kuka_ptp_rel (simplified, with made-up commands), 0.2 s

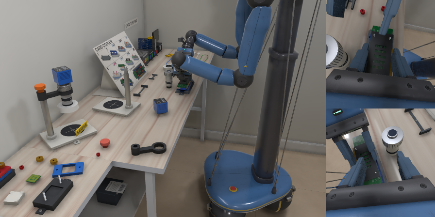R joints 8 -12 125 48 -93 117, 412 -94 105, 31 71 -63, 92 -40 0, 68. L joints -17 -1 108 47 -98 106, 380 -43 64, -15 -72 -68, -98 20 0, 51. Torso joints 706. Base. Camera 387 1491 646, 7 -89 -45, -100 -7 -2

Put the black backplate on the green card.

L: PTP_REL {A1 -0.13, A2 0.02, A3 -0.26, A4 -0.05, A5 0.29, A6 -0.13}
L: GRIP(60.9)
